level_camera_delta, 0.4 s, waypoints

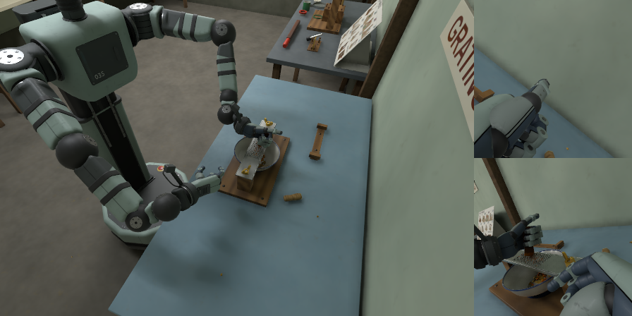R -71 627 506, 1 36 93, 100 0 -1, 25, tips 13 13 104, 13 66 105, 5 37 62, -9 34 55. L 109 606 575, 23 10 -97, -96 -13 -25, 0, tips 47 -83 66, 20 -35 49, 4 -33 45, -10 -31 40. Base. Camera 751, 1 75 66, 100 -1 0

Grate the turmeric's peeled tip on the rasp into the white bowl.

R501500502500500500501t499501500i500500500m500500500r500500500 L498504494499500500500t501500500i500499499m500497500r499497499 B500500501
